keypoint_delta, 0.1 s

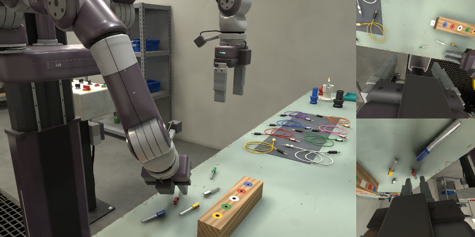R -2 350 589, 22 77 60, -97 11 21, 24. L 135 154 729, 0 100 0, -60 0 -80, 94. Camera 376, 0 29 96, 100 0 0

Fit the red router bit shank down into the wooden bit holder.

R499504500502501499502501499 L500500500
